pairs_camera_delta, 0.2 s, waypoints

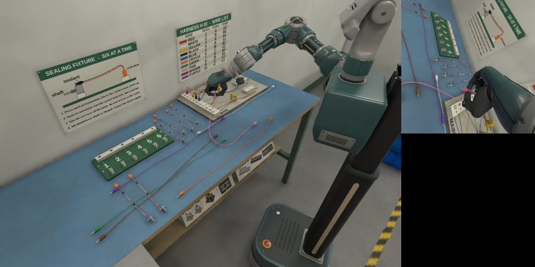R 65 -176 1162, -6 61 79, -100 -6 -2, 0, tips 18 36 106, 19 55 108, 7 46 62, -10 43 56, -22 42 51. Base. Camera 1608, -1 -76 -65

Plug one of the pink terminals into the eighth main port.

position x=+5 y=-28 z=+56 rotation rx=+6.4 ry=-3.0 rz=-5.0 thumb thumb_x=+4 thumb_y=+22 thumb_z=-15 index index_x=+5 index_y=-20 index_z=-16 middle middle_x=+0 middle_y=+0 middle_z=-1 ring ring_x=+1 ring_y=+0 ring_z=-1 little little_x=+0 little_y=+0 little_z=+0
